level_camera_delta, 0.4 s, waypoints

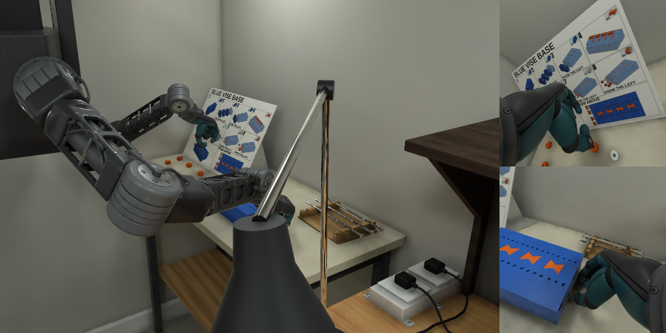R 57 572 1098, -19 93 32, 85 -1 52, 20, tips 15 29 124, 24 65 125, 6 64 125, -10 40 66. L -145 475 1508, 5 100 7, -55 9 -83, 14, tips 18 -27 106, 17 -68 107, 6 -43 75, -10 -40 66. Base. Camera 595, 0 34 94, 100 0 0

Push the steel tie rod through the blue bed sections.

R500498504500500500499t500500500i500499500m500500500r500500499 L500500500500500500501t500500500i500500500m500500500r500500500 B500500500
